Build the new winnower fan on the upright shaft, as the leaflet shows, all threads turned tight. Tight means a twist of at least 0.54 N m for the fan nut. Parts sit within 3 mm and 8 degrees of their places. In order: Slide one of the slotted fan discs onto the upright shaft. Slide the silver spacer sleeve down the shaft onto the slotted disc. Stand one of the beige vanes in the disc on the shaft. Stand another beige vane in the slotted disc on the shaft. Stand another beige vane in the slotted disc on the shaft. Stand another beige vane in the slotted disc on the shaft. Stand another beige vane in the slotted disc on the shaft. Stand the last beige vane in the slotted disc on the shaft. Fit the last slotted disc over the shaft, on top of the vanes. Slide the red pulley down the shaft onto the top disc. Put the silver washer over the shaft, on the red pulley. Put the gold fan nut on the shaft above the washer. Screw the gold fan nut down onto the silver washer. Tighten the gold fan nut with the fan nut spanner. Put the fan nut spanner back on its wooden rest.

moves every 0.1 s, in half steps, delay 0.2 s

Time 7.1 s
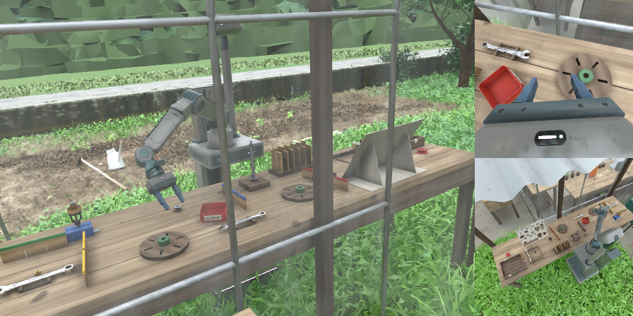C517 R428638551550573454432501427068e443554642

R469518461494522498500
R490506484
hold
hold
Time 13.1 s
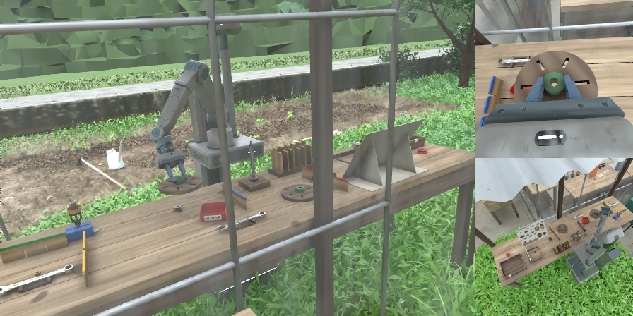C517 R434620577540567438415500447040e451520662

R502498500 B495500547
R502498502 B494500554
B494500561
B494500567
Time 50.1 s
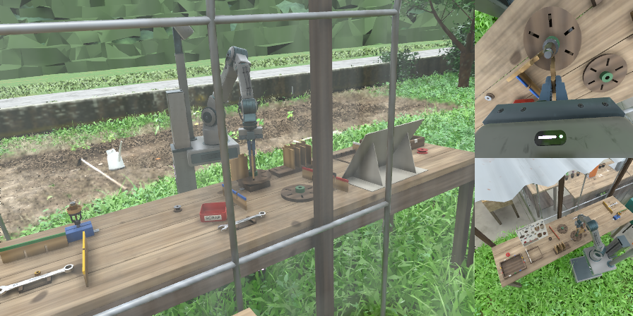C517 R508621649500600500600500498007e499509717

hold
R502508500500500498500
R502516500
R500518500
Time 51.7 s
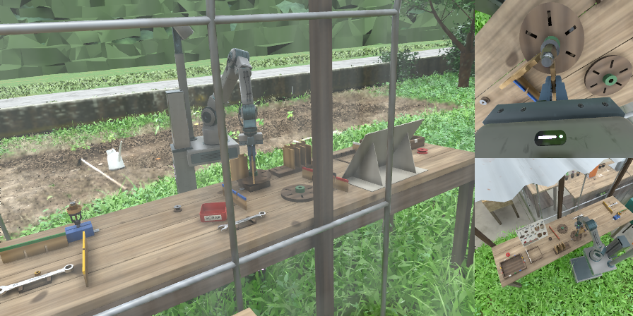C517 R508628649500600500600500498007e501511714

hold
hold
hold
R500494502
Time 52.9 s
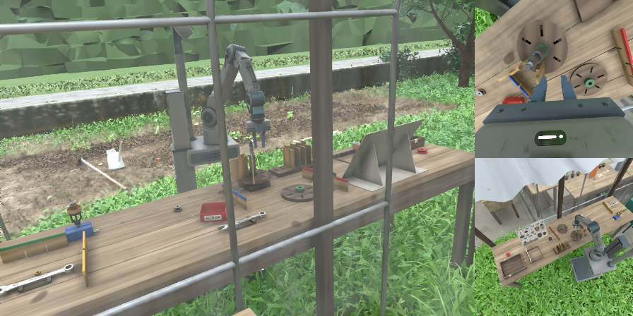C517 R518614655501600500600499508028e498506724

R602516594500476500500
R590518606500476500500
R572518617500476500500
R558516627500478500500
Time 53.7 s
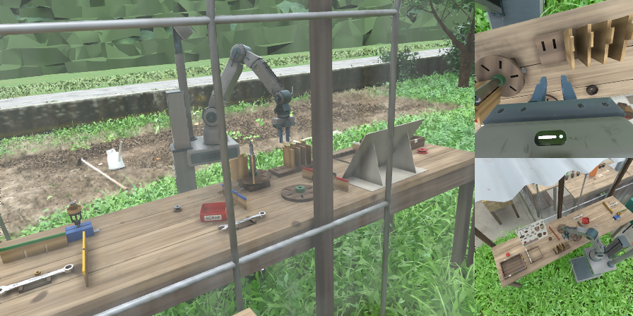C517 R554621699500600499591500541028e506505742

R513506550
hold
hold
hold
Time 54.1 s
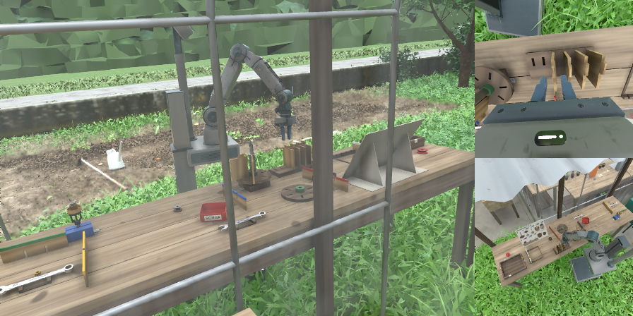C517 R558623714500600500588500548028e505505749

hold
R498522500500498498500
R498544500
R498560500
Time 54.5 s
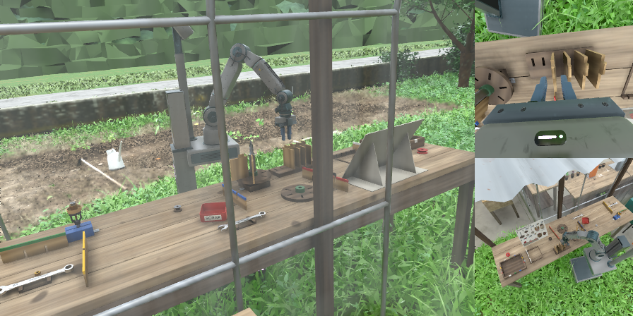C517 R558623714500600500588500548028e505505749

R500558500
R498548500
R498534500
hold
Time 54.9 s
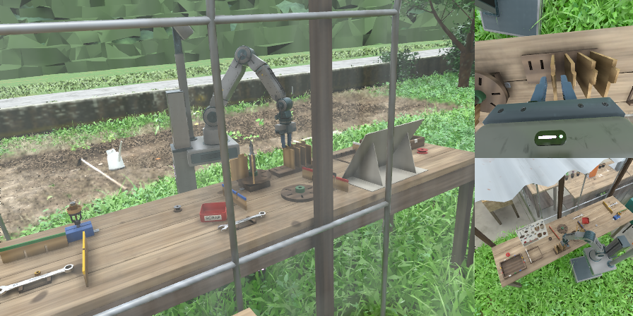C517 R558633714500600500587500549028e511508748

R500506500
hold
R500500500
hold
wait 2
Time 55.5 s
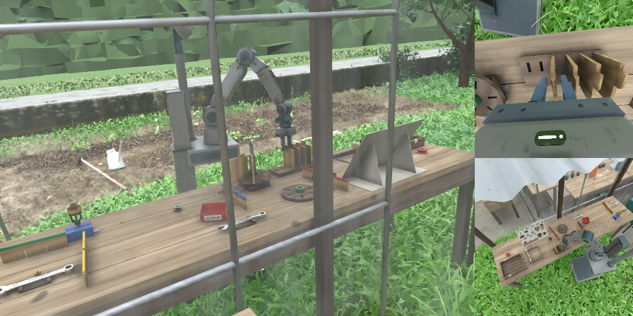C517 R558638714501600500587499549028e514510747

hold
R500498502
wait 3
R500500500500500500472
hold
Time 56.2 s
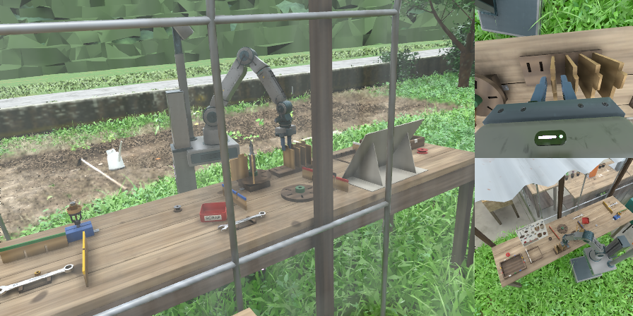C517 R558637715501600500587499549028e513510747

hold
hold
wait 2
R500478500
R500454498500504500500
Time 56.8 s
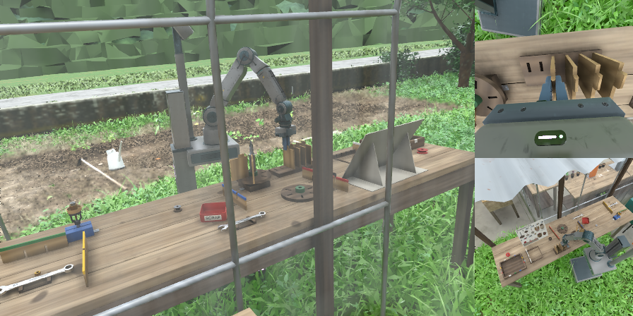C517 R558637715501600500587499549007e513510747

R498426498500522500500
R490418494500544500500
R466434475500568500500
R437460457500584500500
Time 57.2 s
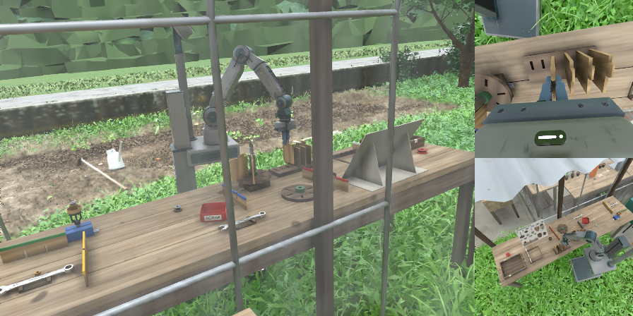C517 R557629714501600500590499544007e508507749

R417480443500592500500
R411486438500592500500
R409488438500592502500
R407488438500592502500
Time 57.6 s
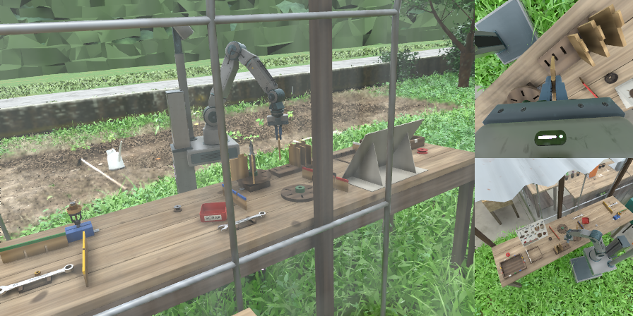C517 R545619706501600500599499484007e499501750

R407488438498592502500
R407488438498592502500
R409488438498592502500
R409488438500592500500
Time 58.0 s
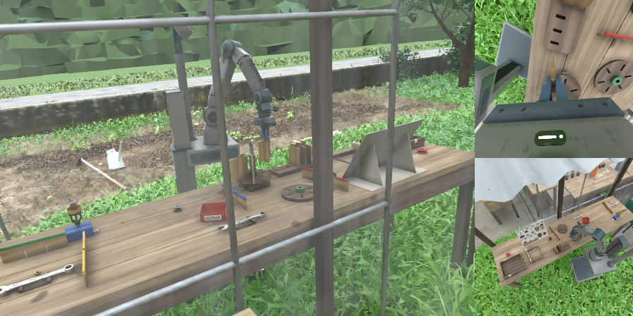C517 R529617695501600500575500434007e493499748

R409488436500592500500
R409490436500592502500
R417500443498592502500
R429512453498588502500
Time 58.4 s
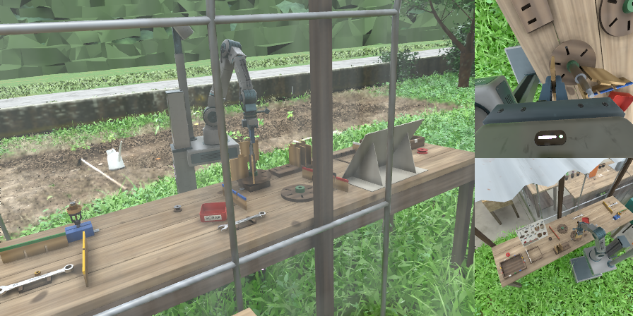C517 R508615680501600501513501401007e492499745

R453528469498576502500
R476536484500558502500
R494528494500532500500
R498512500
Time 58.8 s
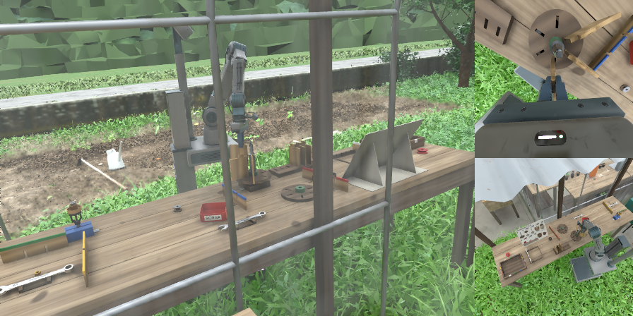C517 R496618672500600500457500410007e499502740

hold
hold
R502500500
hold
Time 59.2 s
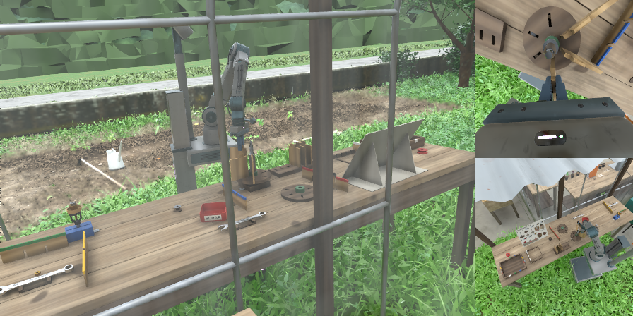C517 R495621672500600500449500414007e503505737

R500502500
R500508500
R500516500
R500518498
R500518498
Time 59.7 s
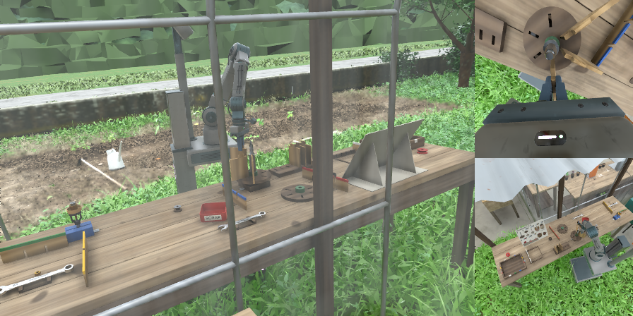C517 R496621672500600500449500414007e504505737

R500516500
R500514502
R500516500
R500518500
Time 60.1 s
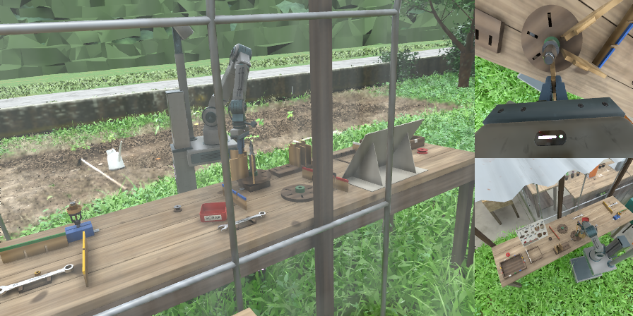C517 R496625671500600500449500414007e505507735

R500512500
hold
hold
R500500500500500500521
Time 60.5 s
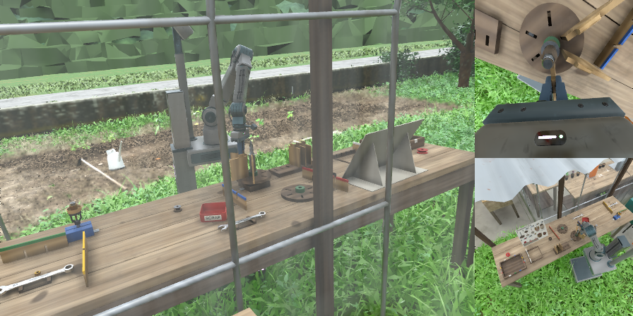C517 R496628671500600500449500414007e507508733

hold
R500500500
hold
R500490500
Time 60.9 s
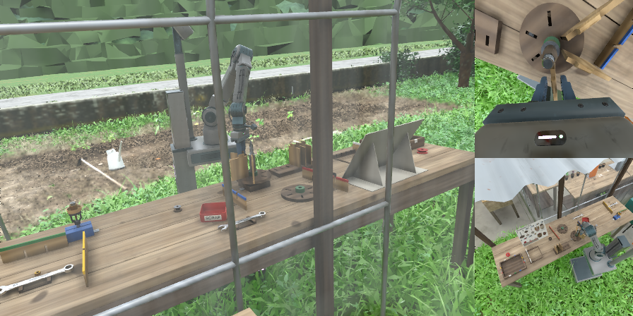C517 R496628671500600500449500414026e506508733

R500462500
R508438504500494500500
R524428516500476500500
R545442531500452500500
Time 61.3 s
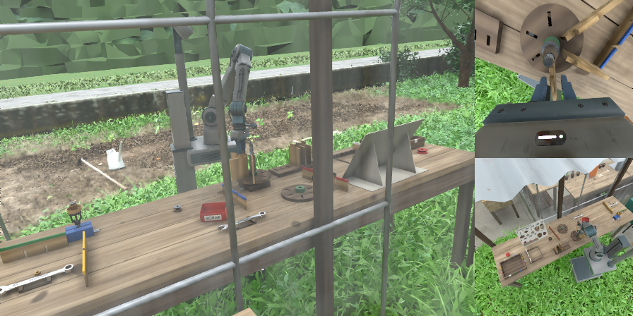C517 R496625671500600500449500414028e505507735

R567472545500428500500
R581500553500414500500
R589512558500408500500
R589512558502408500500
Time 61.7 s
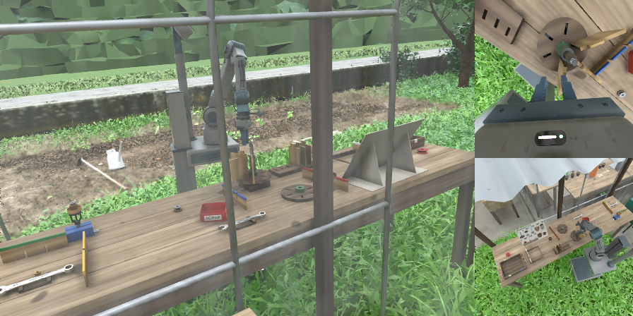C517 R504614677500600500476500403028e496500745

R589512558502406500500
R589512558502408500500
R589514560500408498500
R587512560500408498500
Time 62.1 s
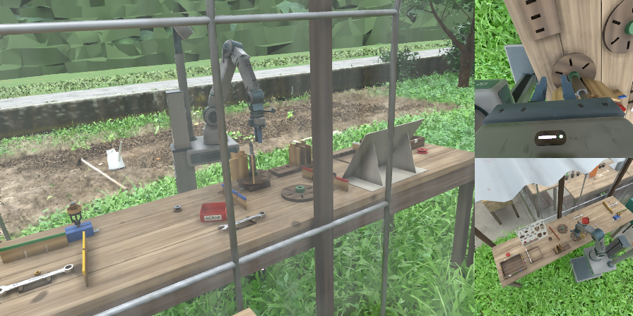C517 R521617688500600500539500408028e495500748

R587512558500406500500
R589512558502406500500
R589514558502408500500
R587512558502408500500
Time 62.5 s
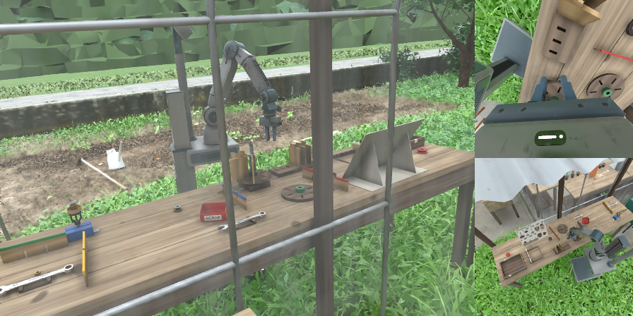C517 R539619700500600499587500450028e498501750

R587512558500408500500
R583512555500414498500
R569510545500428498500
R547506531502448500500
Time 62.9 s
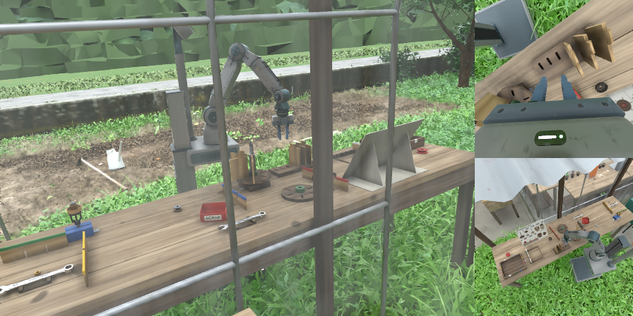C517 R556621712500600500599500512028e504504751

R524502514500474500500
R508500504500492500500
hold
R498500500
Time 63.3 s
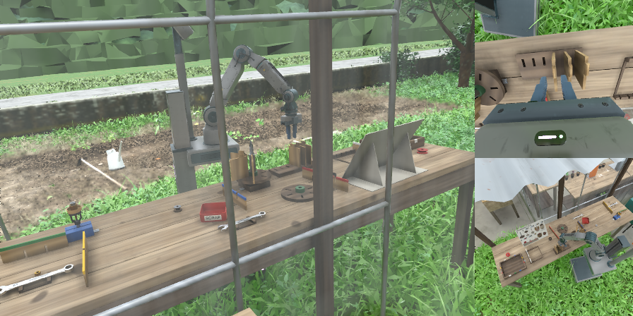C517 R567623719500600500587500548028e509507752

hold
hold
hold
hold
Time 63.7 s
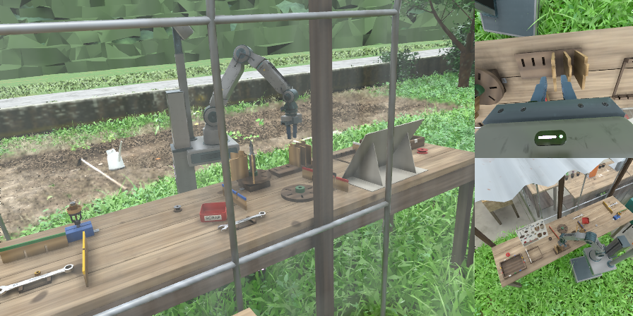C517 R567623719500600500587500549028e509507752

hold
hold
hold
hold
R500522500
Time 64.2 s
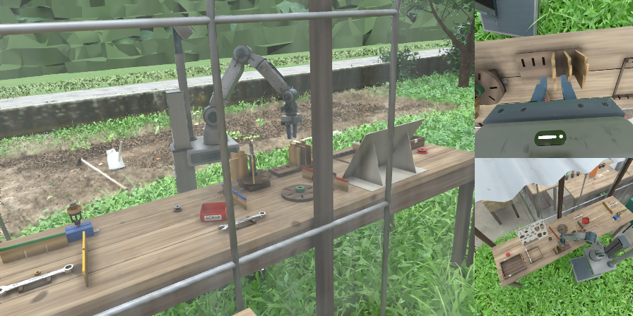C517 R567623719500600500587500548028e509507752

R500546500
R500562500502500498500
R500560500
R498546500
R498532502
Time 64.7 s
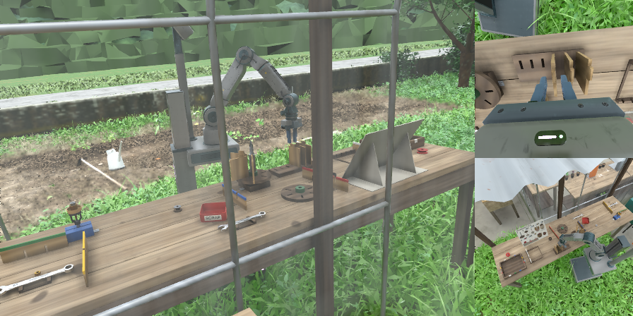C517 R567629719500600500587500549028e513510751

R500516502
hold
hold
hold
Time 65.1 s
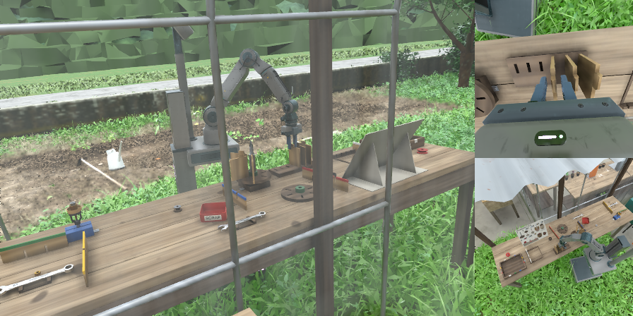C517 R566637719501600501587499548028e517513749

R500500500500500500472
hold
hold
hold
hold
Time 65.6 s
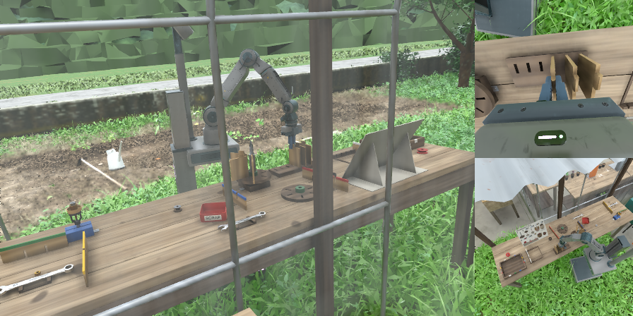C517 R566637719501600501587499548007e517513749

hold
R500476500
R500450498
R494420490500494500500
R480412474500486500500
R457432439500480500500
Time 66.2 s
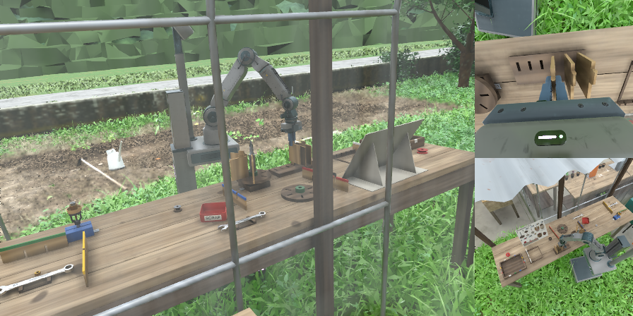C517 R567633719501600501588499548007e514511750

R432462407500478502500
R418484387500478502500
R416488385500476502500
R416488387500476500500
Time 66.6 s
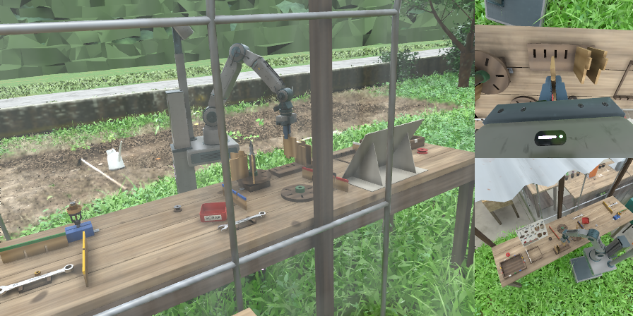C517 R559620709501600501581499558007e504504746

R414486386500476500500
R416486385498478500500
R416486385498478502500
R416490387500476502500
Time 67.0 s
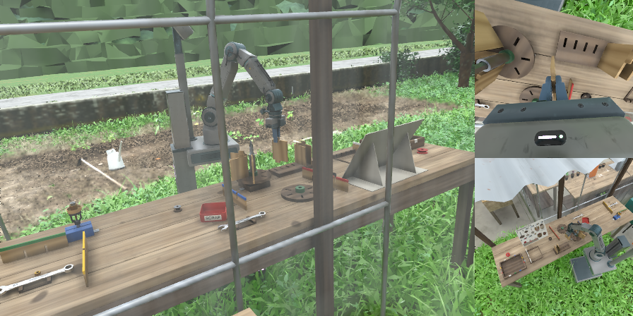C517 R540617683501600501569499572007e497502735

R420496393500476500500
R439522419500478500500
R465544451498482500500
R488538482498488502500
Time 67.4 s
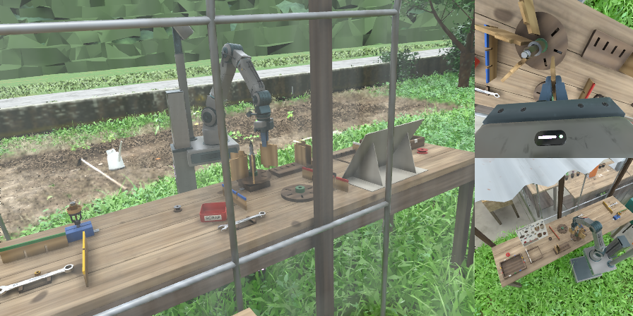C517 R524616660501600501557499582007e494504724

R498516496
hold
hold
hold
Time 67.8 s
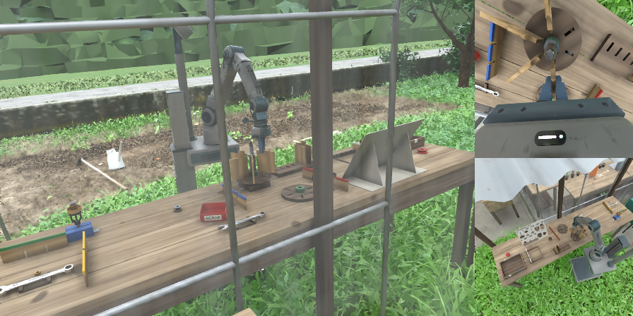C517 R521621656500600500551500586007e496507718

R500500500
hold
R500506500500500498500
R500514500
R500516500
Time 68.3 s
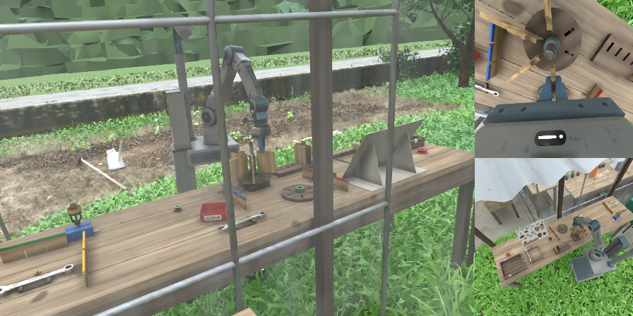C517 R521621656500600500551500586007e496507718

R500514500
R500514500
R500514500
R500516500
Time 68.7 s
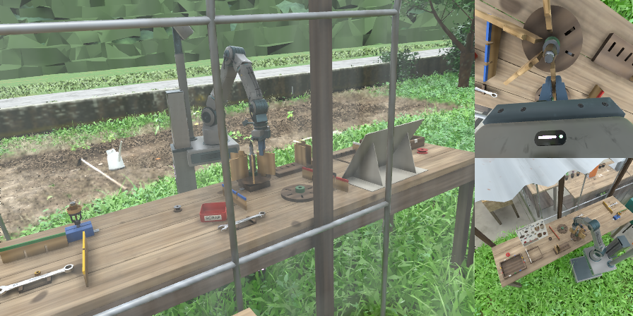C517 R521624656501600500551500586007e496507717

R500516500
R500512500
hold
hold
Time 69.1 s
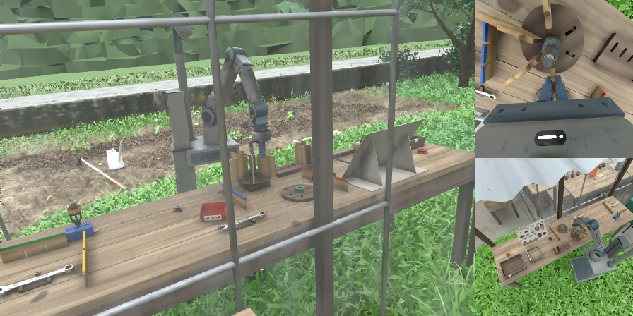C517 R521628656501600500551500586007e497509716

hold
hold
hold
R500502500
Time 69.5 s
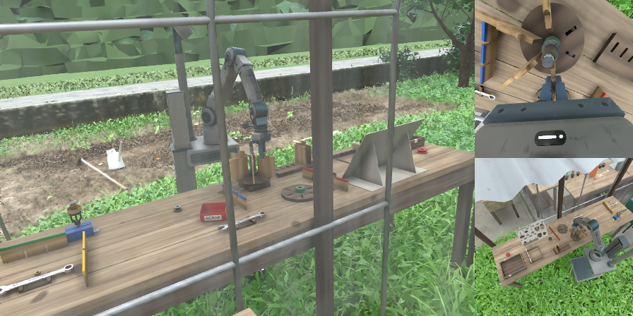C517 R521628656501600500551500586007e498509715

hold
hold
hold
R500502500500500500521
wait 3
R500488500
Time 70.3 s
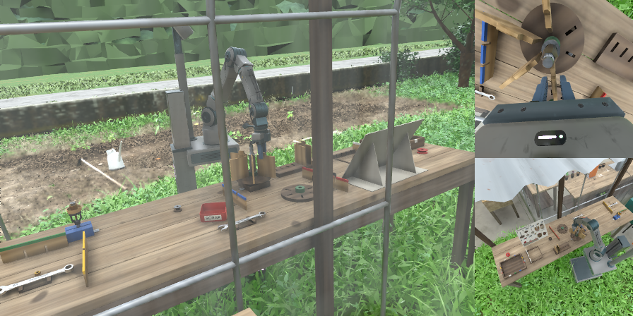C517 R521628656501600500551500586028e498509715

R500460500500502500500
R508436510500506500500
R527428532500514500500
R551446561500520500500
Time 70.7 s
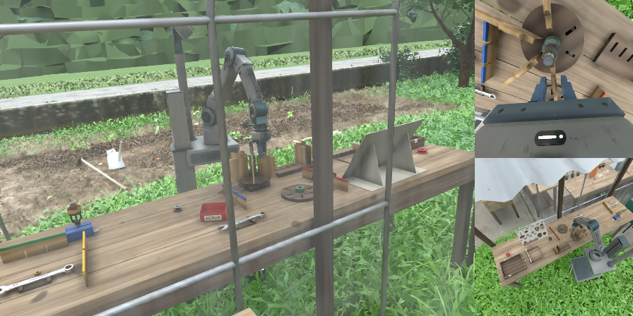C517 R521627656501600500551500586028e497508716

R572478587500522500500
R582504603500522500500
R588516610500522500500
R590516610500522500500
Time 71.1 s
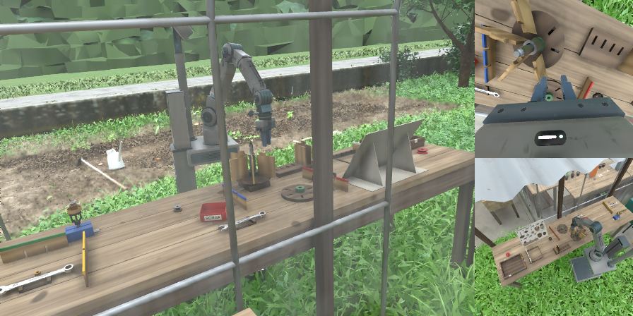C517 R530615667501600500561500579028e494503727

R588518610500524500500
R588516610500524500500e541512553
R590516608500522500500
R590516610500522500500
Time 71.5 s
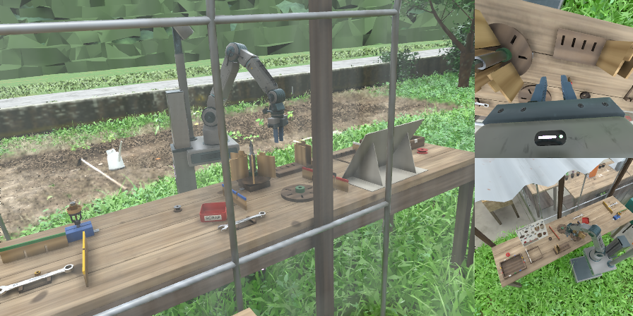C517 R547618689500600500573500569028e500503737

R588518608500522500500
R582516601502522498500
R571512585502518498500
R549508561500514500500
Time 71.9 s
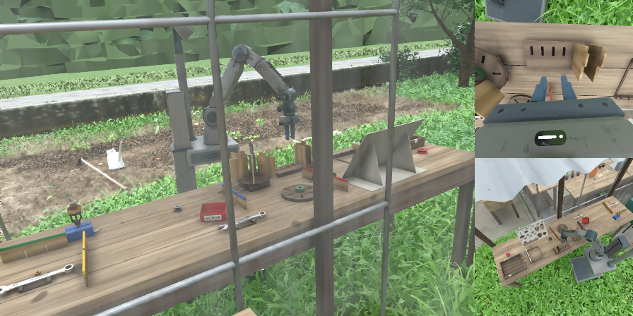C517 R565621711500600499582501557028e509507748

R525504532
hold
hold
hold
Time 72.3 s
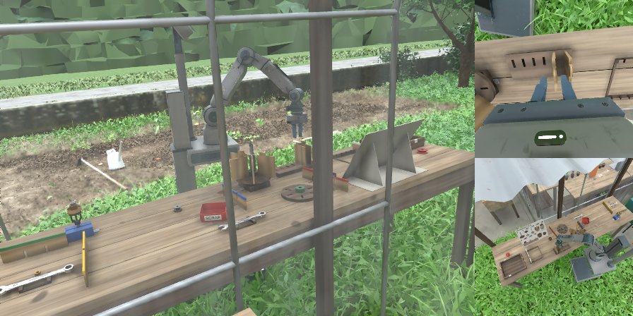C517 R575623724500600500588500548028e514510755

R500522500
R500544500502500498500
R498560498
R498558498
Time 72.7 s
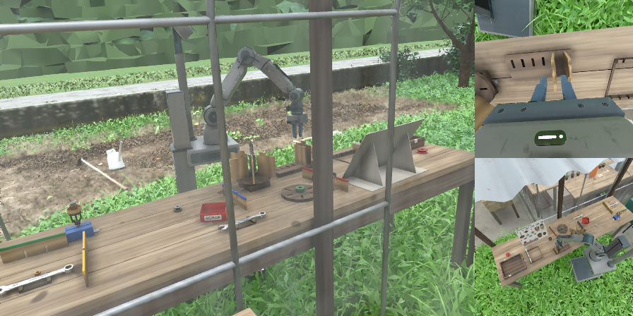C517 R575623724500600500588500548028e514511755

R498546500
R500532500
R500516500
R498506500
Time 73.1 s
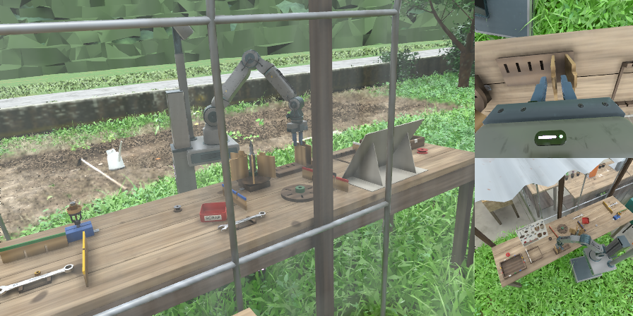C517 R575635724501600501588499548028e520515753

hold
hold
hold
R500500500500498500472
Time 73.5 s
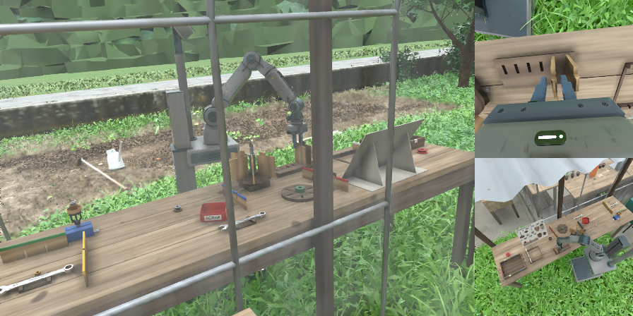C517 R575638724501600501588499548028e521516753

hold
hold
hold
hold
hold
